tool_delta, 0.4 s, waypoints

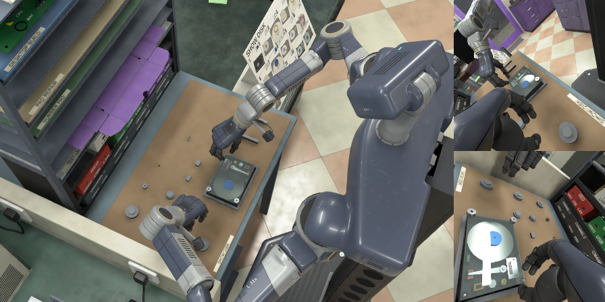R 37 1428 780, 1 100 1, -89 1 -46, 22, tips 15 28 124, 24 65 125, 6 65 125, -10 41 63, -22 40 56. L -56 1376 526, 0 100 0, -58 0 -81, 24, tips 15 -27 124, 24 -66 125, 7 -66 125, -10 -40 66, -21 -39 60. Base. Camera 2359, 2 88 48, 100 -3 0

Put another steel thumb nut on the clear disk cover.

R499501500500500438501t500501500i500500500m500500500r500500503l500500503 L500500500t500501500i500500500m500499500r500500499l500500500 B500500500
